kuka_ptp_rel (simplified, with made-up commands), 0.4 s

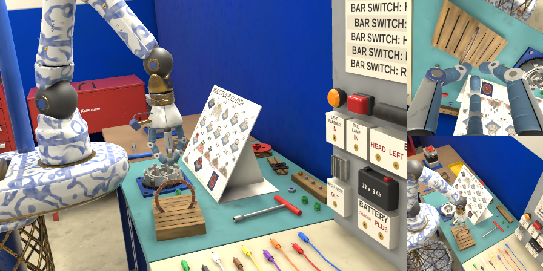R joints 44 10 11 135 -2 36 -114, 320 -169 971, 0 1 -100, 12 99 1, 15, tips 0 -15 147, 14 8 146, -14 8 147. Torso joints 576. Base. Camera 115 -1289 1355, 25 93 -28, 95 -28 -9

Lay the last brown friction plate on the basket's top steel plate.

PTP_REL {A1 0.71, A2 2.87, A3 -1.11, A4 -0.93, A5 -1.03, A6 -1.73, A7 -0.77}
GRIP(13.7)
SET_thumb({thumb_x 0.0, thumb_y -1.2, thumb_z 0.0})
SET_index({index_x -0.8, index_y -0.8, index_z 1.0})
SET_middle({middle_x 0.5, middle_y -0.2, middle_z 1.0})
